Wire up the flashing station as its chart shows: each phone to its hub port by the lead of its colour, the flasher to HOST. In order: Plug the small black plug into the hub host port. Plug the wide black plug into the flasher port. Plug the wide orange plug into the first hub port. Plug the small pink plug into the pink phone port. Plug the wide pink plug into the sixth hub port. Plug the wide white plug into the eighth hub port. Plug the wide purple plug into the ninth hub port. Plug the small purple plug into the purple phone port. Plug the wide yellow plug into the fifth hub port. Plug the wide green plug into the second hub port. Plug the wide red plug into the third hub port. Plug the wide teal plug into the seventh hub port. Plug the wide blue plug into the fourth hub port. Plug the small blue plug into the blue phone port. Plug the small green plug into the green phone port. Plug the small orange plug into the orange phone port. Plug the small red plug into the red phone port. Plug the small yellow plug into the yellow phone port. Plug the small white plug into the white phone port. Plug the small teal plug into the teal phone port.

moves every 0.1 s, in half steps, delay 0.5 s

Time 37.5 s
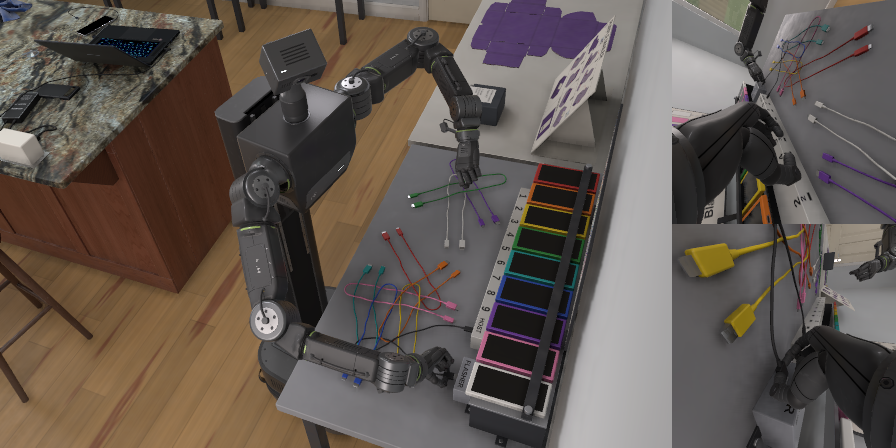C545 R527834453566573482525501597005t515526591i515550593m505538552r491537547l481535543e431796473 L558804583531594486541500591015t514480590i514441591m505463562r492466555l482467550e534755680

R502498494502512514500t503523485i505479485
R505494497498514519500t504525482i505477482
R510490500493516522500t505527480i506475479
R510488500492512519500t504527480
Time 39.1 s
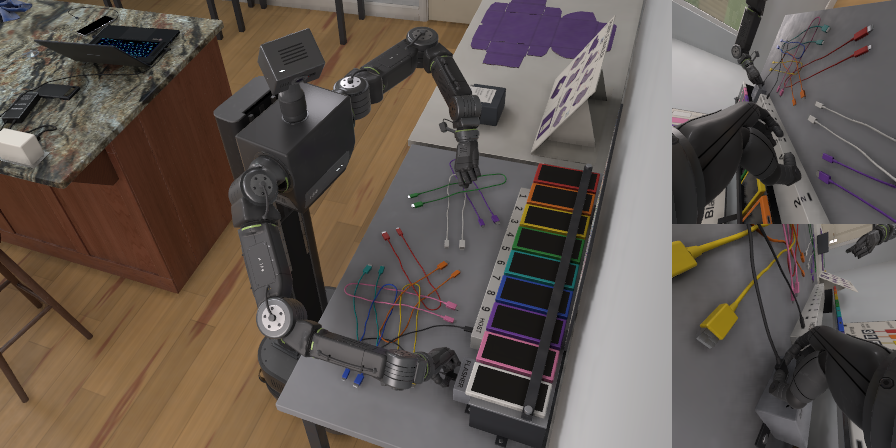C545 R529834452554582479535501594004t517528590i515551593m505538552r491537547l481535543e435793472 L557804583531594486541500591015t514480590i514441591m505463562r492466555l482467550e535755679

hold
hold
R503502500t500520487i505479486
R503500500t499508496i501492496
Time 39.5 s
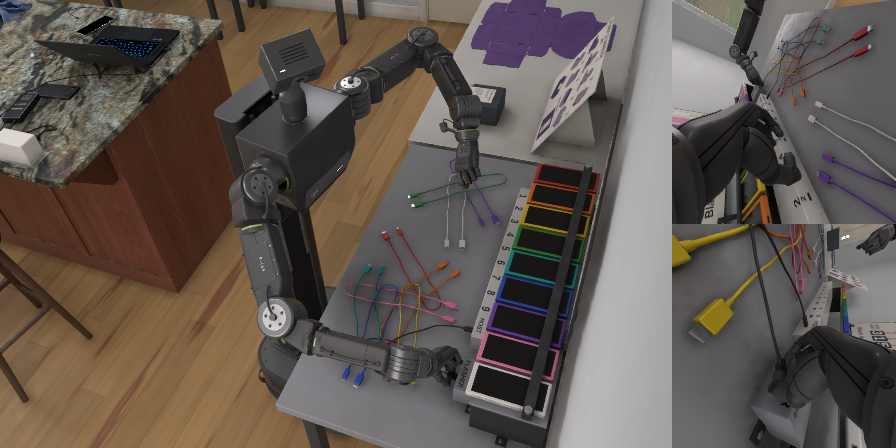C545 R530834452553582477535504594004t518528590i515551593m505538552r491537547l481535543e435793472 L558804583531594486541500591015t514480590i514441591m505463562r492466555l482467550e535755679

R502500501t500499500i500501500
R499498502t500499500
R492500504503502500500t500498500i500502500
R484500508504506498500t500498500i500503500
R477502510504508498500t499494500i499506500m500500502r500499501l500500501
R476504511504508498500t498493501i499507500m500499505r500498504
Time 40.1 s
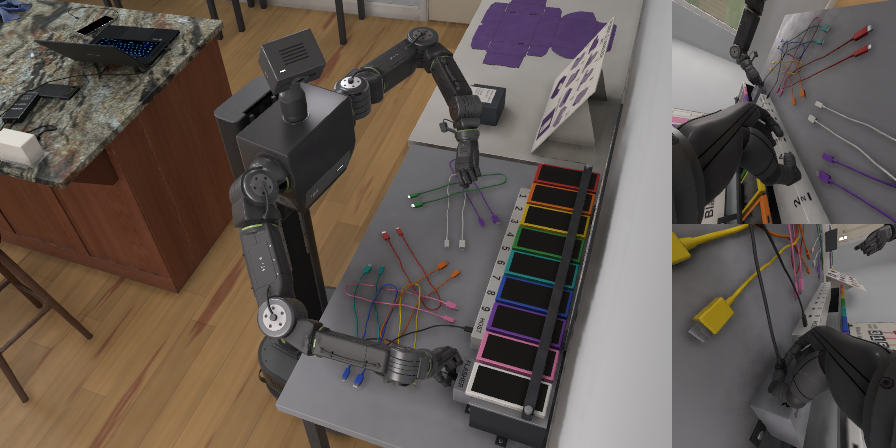C545 R530834452553581477535504594005t518527590i515551593m505538552r491537547l481535543e435793472 L558804583531594486541500591015t514480590i514441591m505463562r492466555l482467550e535755679

R481504508504506498500t497495500i499504499m500498506r500499503l501498504
Rm500499506r500498505l501497504
Rt498500499i500500499m500500505r500500503l501499504
Rt499501500r500500503l501500503
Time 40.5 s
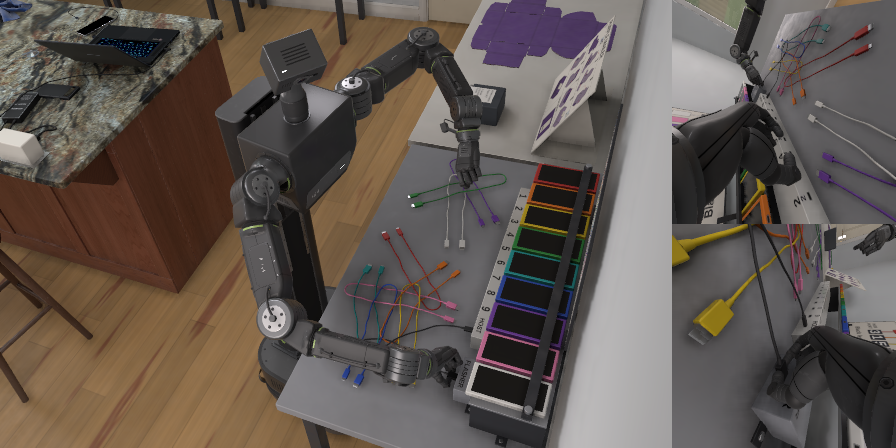C545 R529834452553581477537502593009t518525590i515554593m505538552r491537547l481535543e432794472 L558805583531594486541500591015t514480590i514441591m505463562r492466555l482467550e534755680

Rr500500502
Rm500500501
Rt500505500i500495500r500499502l500500502
R498496503
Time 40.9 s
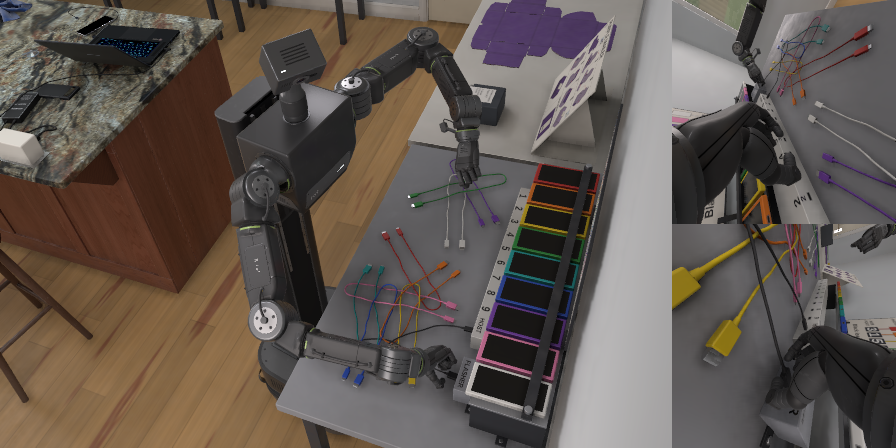C545 R526835453553582477540500592016t515519590i514559592m505536559r491534551l482533547e429795472 L558804583531594486541500591015t514480590i514441591m505463562r492466555l482467550e534755680

Rl500500501
Ri500495500
Rt500501500i500495500
Rt500502500i500495500
Rt500503500i500495500
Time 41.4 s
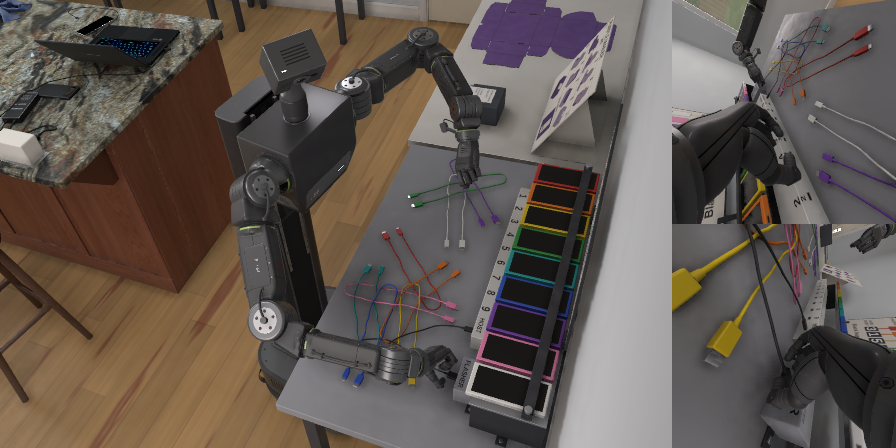C545 R526835453553582477540500592012t514522591i514557592m505536562r492534555l482533550e429795472 L558804583531594486541500591015t514480590i514441591m505463562r492466555l482467550e534755680

Rt500503500i500495500
Rt500503500i501495500
Rt500503500i501495500
R500498500t500504500i501495499
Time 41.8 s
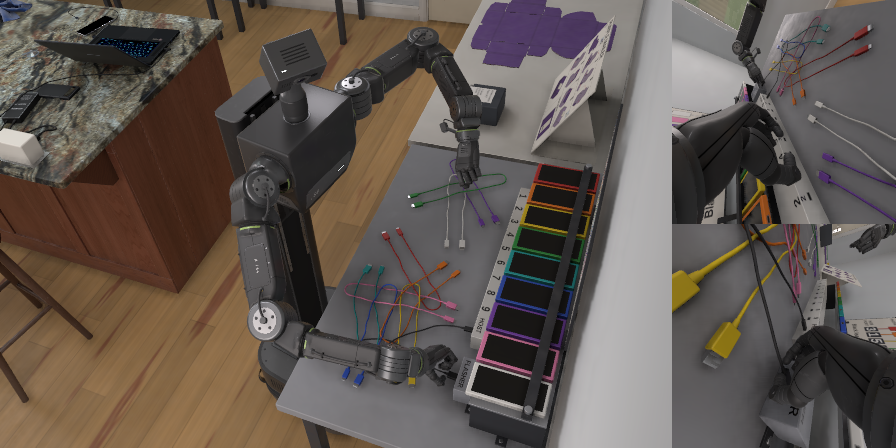C545 R526835454553582477540500592006t514525591i515551592m505536562r491534555l482533550e429795472 L558804583531594486541500591015t514480590i514441591m505463562r492466555l482467550e534755680

R501498498t500504500i500499500
R505500497t500503498i500496497
R514502496t501509494i502490493m500500498r500500498l500500498
R518500494t502514491i504484489m500500497
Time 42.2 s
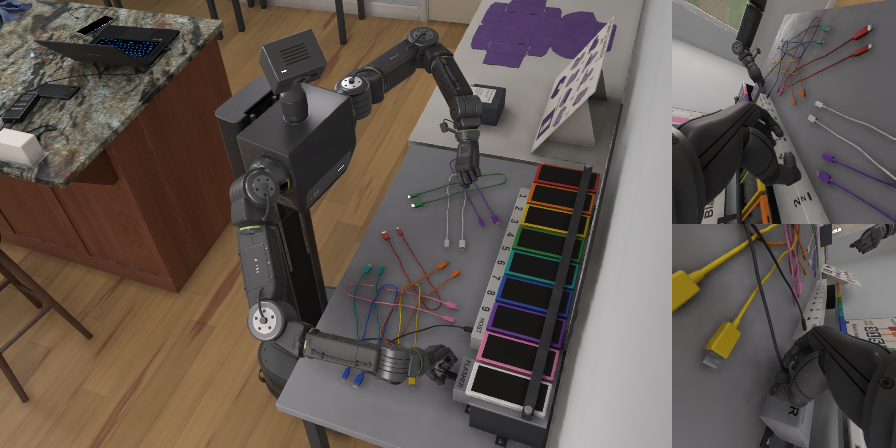C545 R526835454553582477540500592000t514528591i516546592m505536562r491534555l482533550e429795472 L558804583531594486541500591015t514480590i514441591m505463562r492466555l482467550e534755680

R517494495t502516491i504484489r500500497l501500498
R513492493t501516491m500500497l501501498
R512496491r500500498
R512498491m500500497r500500498l500500498
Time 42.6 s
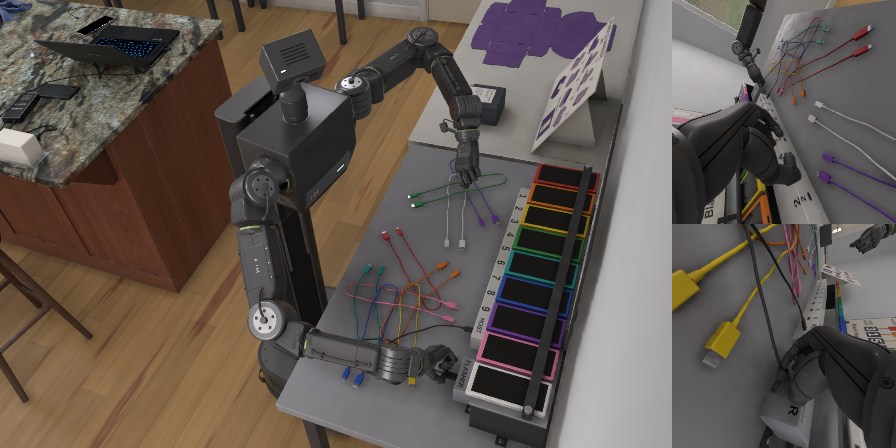C545 R526835454553582477540500592000t515530590i516545592m505536562r491534555l482533550e430795472 L558804583531594486541500591015t514480590i514441591m505463562r492466555l482467550e534755680

hold
Rm500500497r500500498l500500498
hold
Rm500500498r500501498l500501498
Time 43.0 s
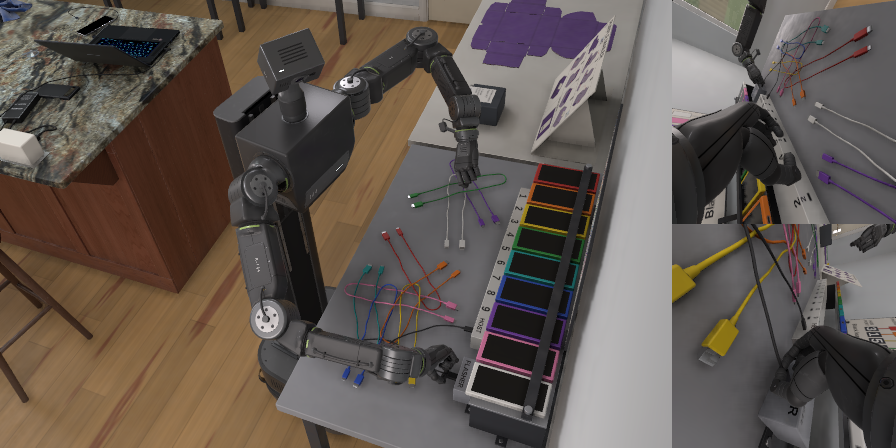C545 R527834454553582477540500592000t516530590i516543591m505536558r492534552l482533547e431795473 L557804583531594486541500591015t514480590i514441591m505463562r492466555l482467550e535755679

hold
Ri503485490m500501499 L502504497500498500500
R507498498t500510495i502492494m500500501r500500501l500500501 L496510486498490499500
R502498501500500500500t498499500i499505499m500500505l500500503 L488518470498480496500
R499498502t498491502i498514501m500500507r500499505l500499503 L472532445499464492500
R496494505t498488503i498516501m500500506l501499505 L455544421499448489500e567508425
R488482509t497487503i498515502m500500504 L438552398498432483500
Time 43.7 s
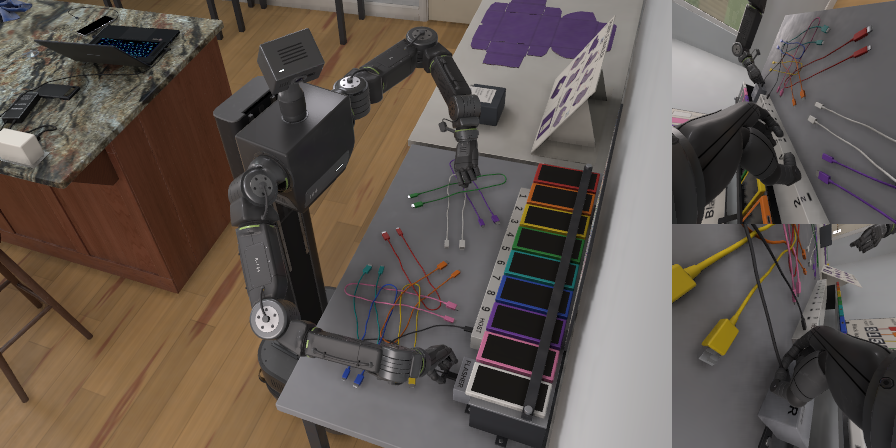C545 R527835454553582477540500592000t516530590i516543591m505536554r492535549l482534544e431795473 L557804583531594486541500591015t514480590i514441591m505463562r492466555l482467550e535755679

R477468510t496490501i499506500r500500503l501499502 L430550382495424481500
R469464507i500501500l500500501e466482486 L435538388492430481500
R466464504502500501500t500501499i500498500m500500501 L443528404490442484500e565542307
R466466501t501503499 L445524421493454489500e547468295
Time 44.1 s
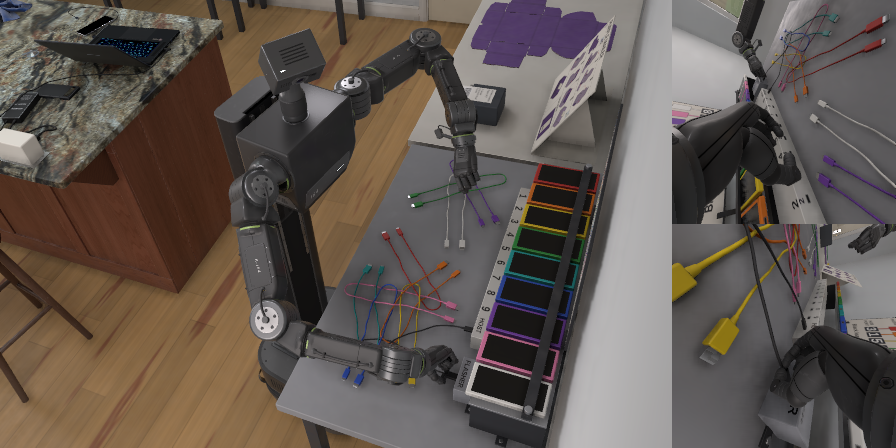C545 R527835454553582477540500592004t516527590i515551591m505536559r492534552l482534547e430795472 L555808578535593491528498596015t514480590i514441591m505463562r492466555l482467550e540756674

R467466500502500504500t501504499e481488492 L454524436499460489500e524370259
R468470498e479484491 L464530439504458488500e478316223
R472476493 L473538438507448485500e419326208
R472476491502500504500 L474544436508444483500e383384235
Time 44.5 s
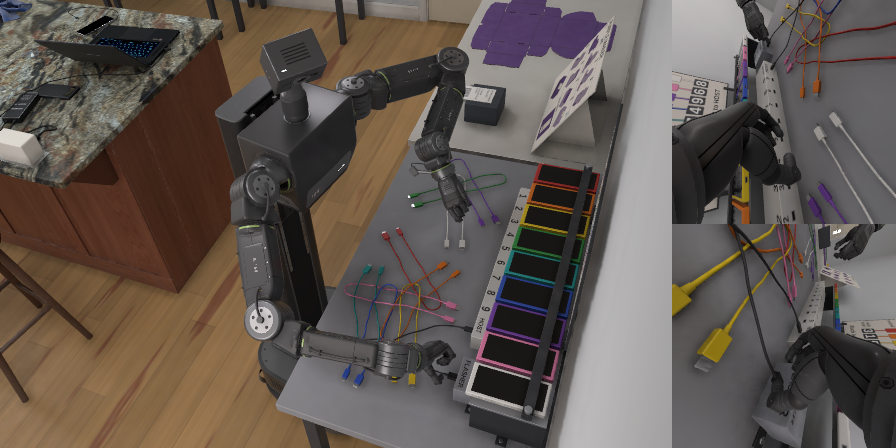C545 R524830455553582477540500592020t513516591i514560591m505536562r492533555l482533550e425792471 L546817560544590507489497599015t514480590i514441591m505463562r492466555l482467550e556763645

R467472490 L473540443504450485500e385444297
R457460487502498507500 L477532459503462490500e412484370
R439440480504498508500 L483518479e449500432
R422420469506500512500e455440480 Le477502471
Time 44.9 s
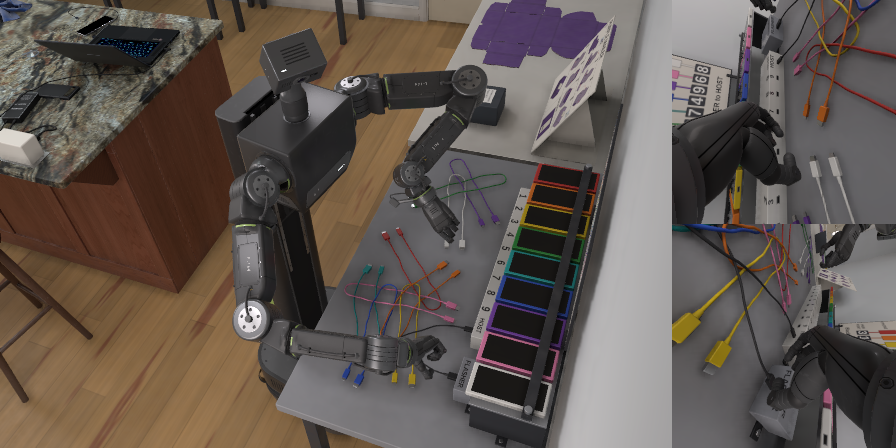C545 R518825454551583477540500592016t514520590i514559592m505536563r492534555l482533550e420790469 L538822549545587517466499594015t514480590i514441591m505463562r492466555l482467550e555741602

R408402461506500515500e445414477
R399394456508500516500e442394477
R395390456508500516500e444394484
R398396458508500516500e455402490 L499500502
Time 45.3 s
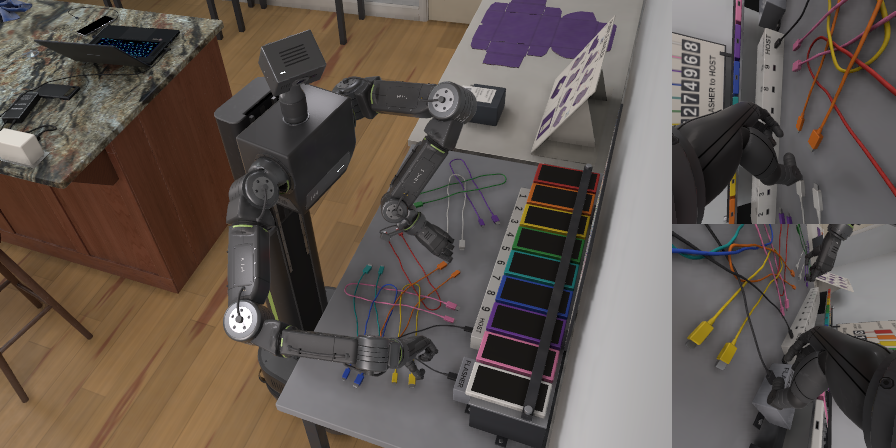C545 R512820452549584478540500592015t514520590i514559592m505536563r492534555l482533550e415786467 L534829540546583532442500582015t514480590i514441591m505463562r492466555l482467550e540735575

R413418465507500513500e465420496
R431440471506500512500e473428499
R440458476505500509500e479428501 Le500500500
R445468477504500508500e481428505 Le500498500
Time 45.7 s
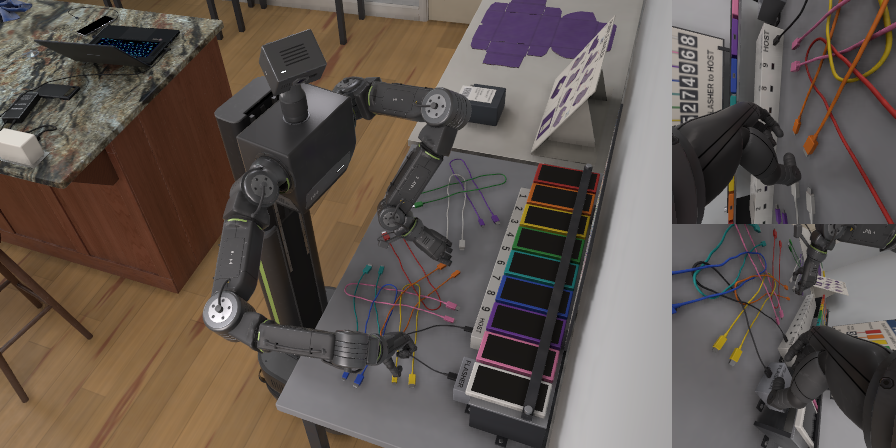C545 R497805445543589481540501592015t514520590i514559592m505536563r492534555l482533550e405770464 L534829540545583533440500580015t514480590i514441591m505463562r492466555l482467550e539735574

R445486477502500507500e481442508
R449500480502502507500e487458507
R466506488e491474505
R481504495
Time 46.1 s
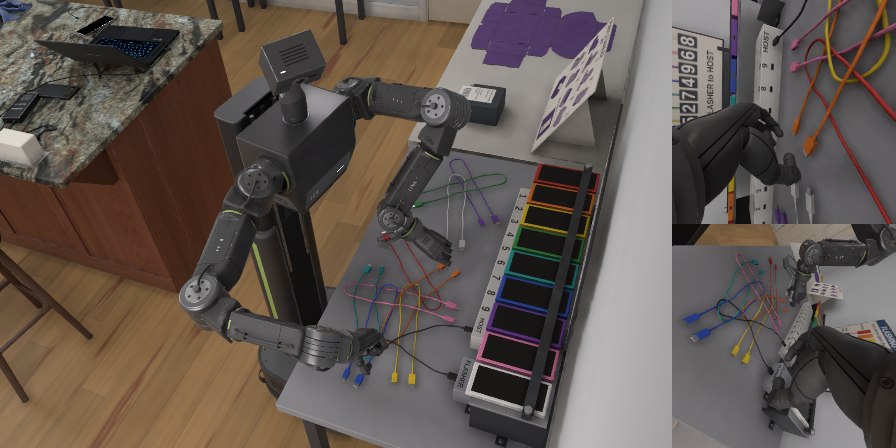C545 R483792439536592485539500592015t514520590i514559592m505536563r492534555l482533550e399757464 L533829539545583533440500580015t514480590i514441591m505463562r492466555l482467550e539735574

hold
hold
hold
hold
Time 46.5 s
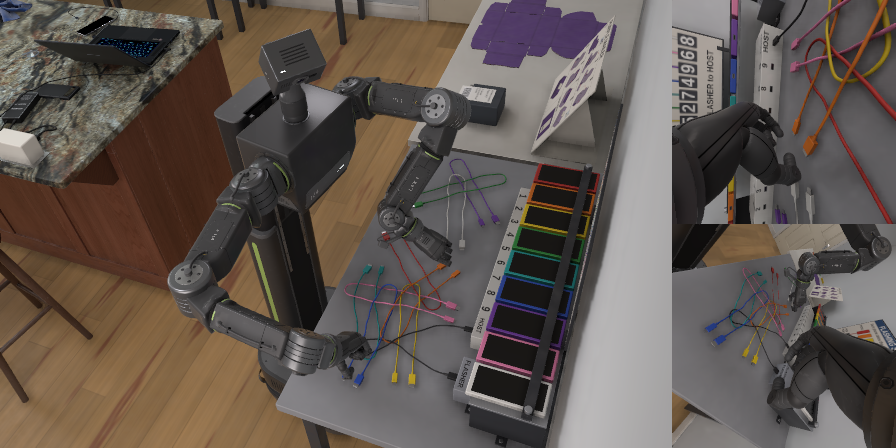C545 R475790435532594486540500592015t514520590i514559592m505536563r492534555l482533550e396749465 L533829539545583533440500580015t514480590i514441591m505463562r492466555l482467550e539735574

hold
hold
R502496507 L501500506
hold
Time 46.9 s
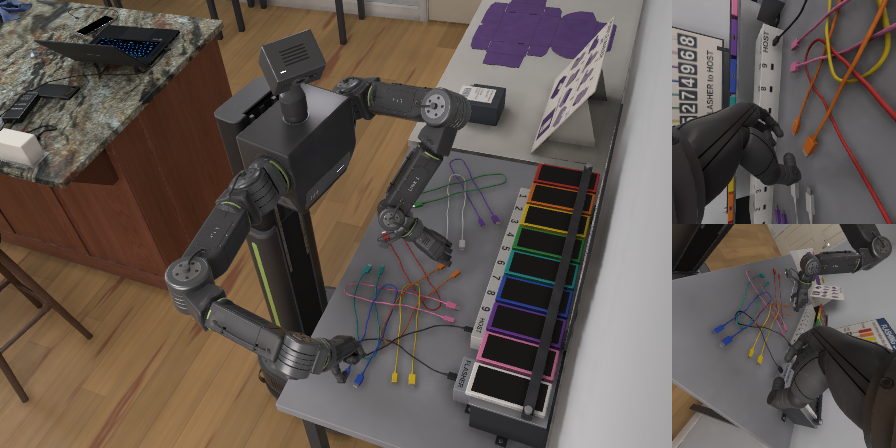C545 R473791435531594486540500592015t514520590i514559592m505536563r492534555l482533550e396748465 L533829539545583533440500580015t514480590i514441591m505463562r492466555l482467550e539735574

hold
R499498504
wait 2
L500524503500498500500
L502548504500496500500
L502558504
L500550503
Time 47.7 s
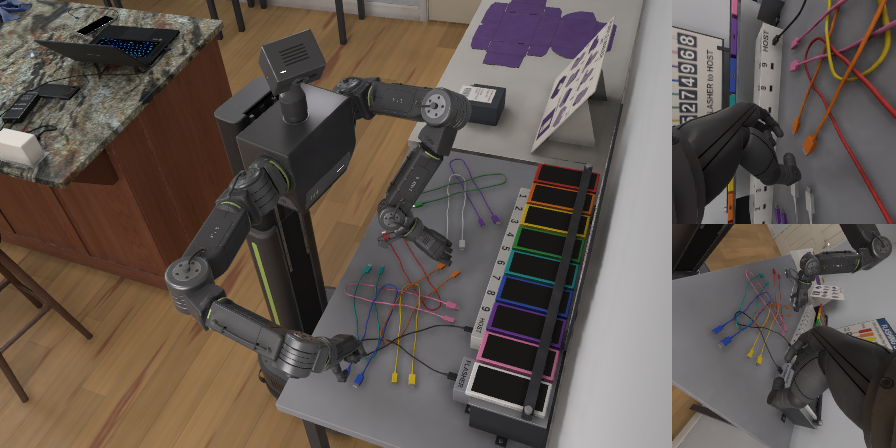C545 R474791435531594486540500592015t514520590i514559592m505536563r492534555l482533550e396748465 L534829540545583533440500580015t514480590i514441591m505463562r492466555l482467550e539735574

L500532503
hold
hold
hold
hold
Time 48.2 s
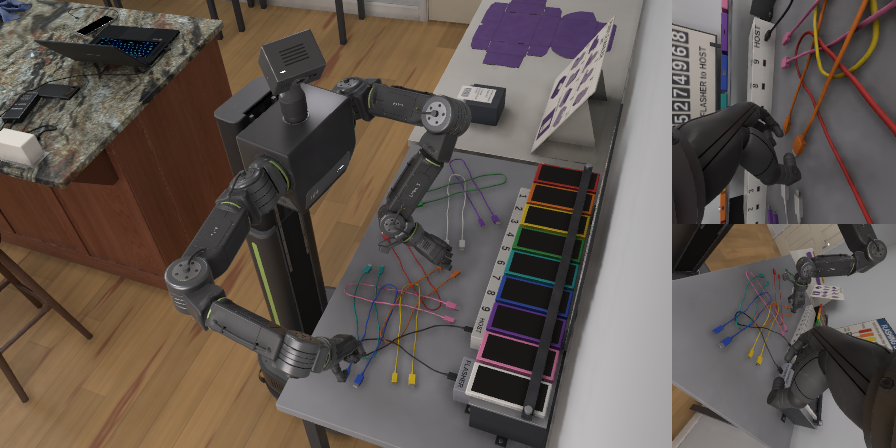C545 R474791435531594486540500592015t514520590i514559592m505536563r492534555l482533550e396748465 L534836540544583534439500579015t514480590i514441591m505463562r492466555l482467550e539742572

L500502503
L500504503
L499506504
L500498503i500501500
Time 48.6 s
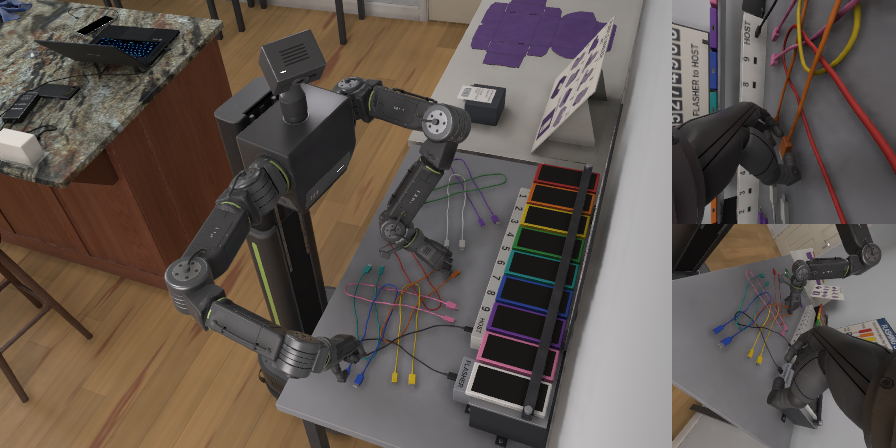C545 R473791435532594486540500592015t514520590i514559592m505536563r492534555l482533550e396748465 L534839540544583534439500579015t514480590i514441591m505463562r492466555l482467550e539744572

Lt500497500i501504499m500500499r500500499l500500499
Lt500494499i501508498m500500497r500500498l500500498
Lt501492498i502508497r500500497l501500498
Lt501493498i501506498m500500497l501500498
Lt501494498i501504499m500500497r500500498l501499498
Lt500498500i500502501r500500498
L498500503t500496499i500504499m500500497r500500498l500500498
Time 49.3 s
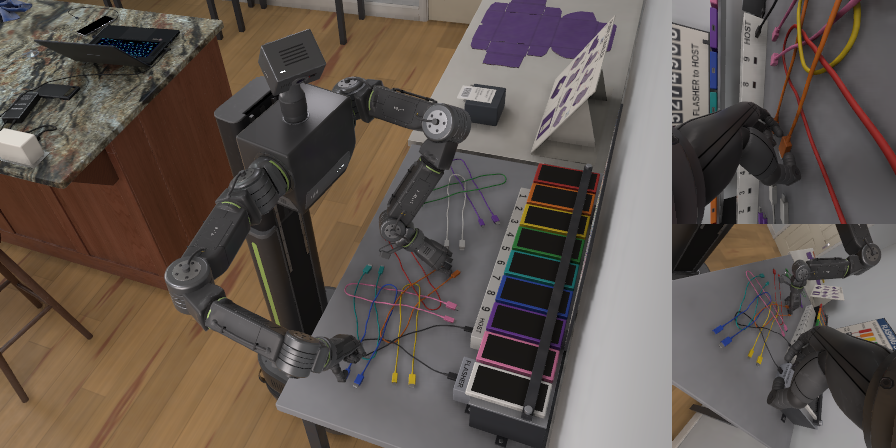C545 R474791435531594486540500592015t514520590i514559592m505536563r492534555l482533550e396748465 L534839540544583534439500579013t514479590i514443591m505463561r492466555l482467550e539744572

Lt501493497i501508497r500500498l500500498
Lt501492497i502509496m500500498r500500498
L500500503t501489495i502511495m500500498r500500498l500500498
Lr499499498
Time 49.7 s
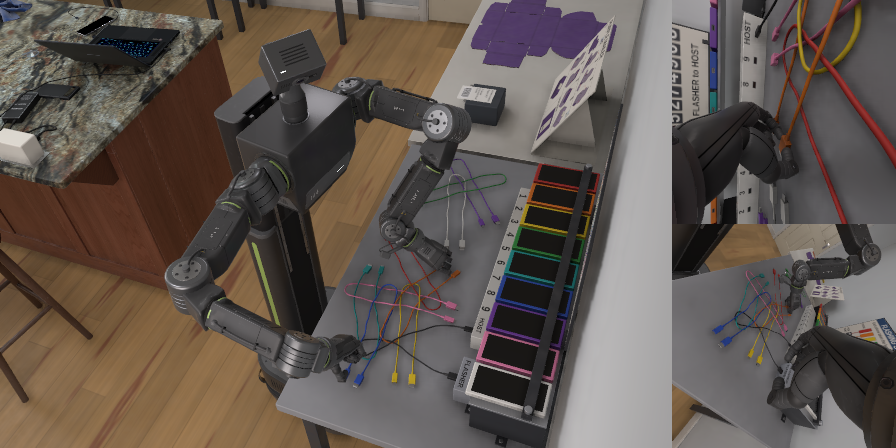C545 R473791435531594486540500592015t514520590i514559592m505536563r492534555l482533550e396748465 L534839540544583534439500579005t515473589i516448589m506463557r492466552l483467547e539743572

Lt501486493i502513493m500499498l500499499
Lt501489495i502511495l500499499
Lr500499499
Lt502488494i503512493l500499499
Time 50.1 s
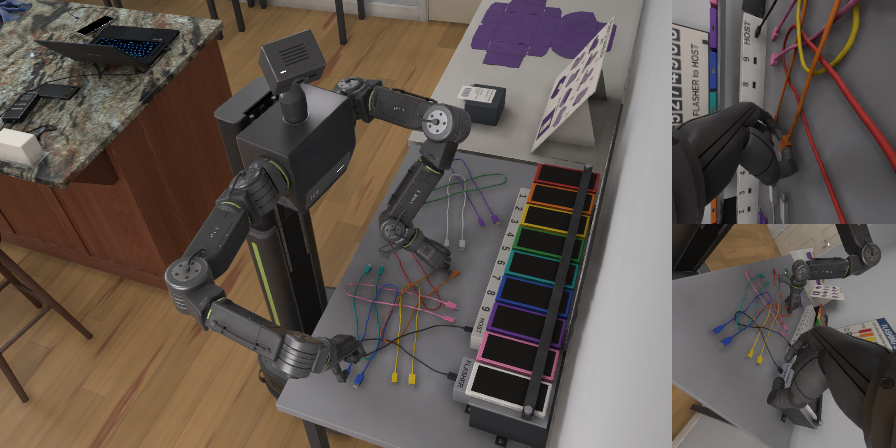C545 R474791435531594486540500592015t514520590i514559592m505536563r492534555l482533550e396748465 L534839540544583534439500579005t515473589i516448590m506463555r492466549l482467545e539744572

Lt502485492i503515491r500499499
Lt502482491i502517490r500499500
Lt503480488i500518488r500499500
Lt504478486i503520486
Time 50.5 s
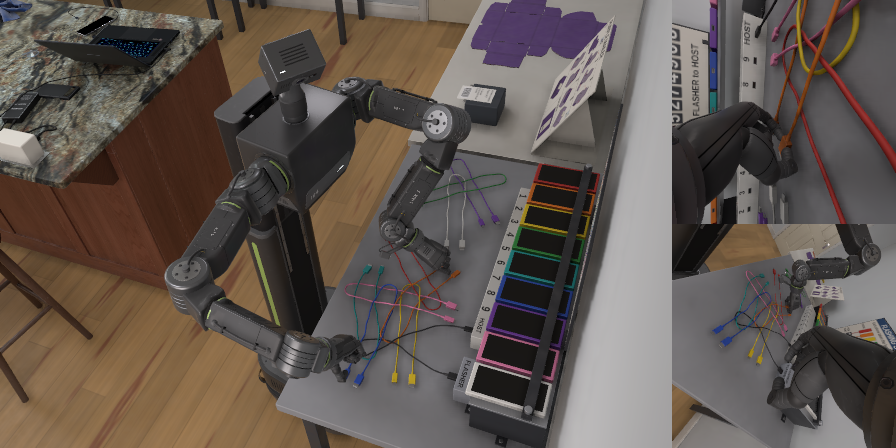C545 R473791435531594486540500592015t514520590i514559592m505536563r492534555l482533550e396748465 L534839540544583534439500579005t514473590i515448591m506462553r491466548l482466544e539744572

Lt505475483i505522483
L500498503
L499484502501504498500
L496464499501512498500
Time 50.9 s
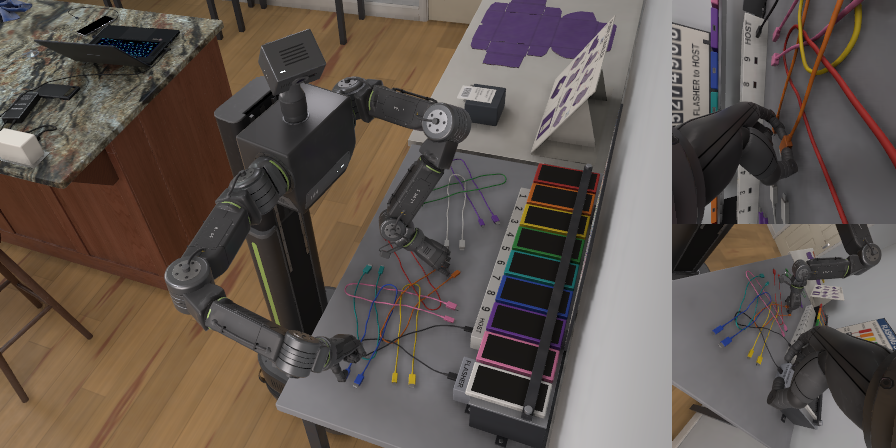C545 R474791435531594486540500592015t514520590i514559592m505536563r492534555l482533550e396748465 L534839540544583534439500579005t514473590i516449591m506462553r492464547l482465543e539744572

L491440495502520497500t503479486i504520486
L486420492502526494500t502483490i503516490m500499499r500499499l500499499
L480404484506534489500t501487493i502512493
L473392473507540485500t502485491i503514491
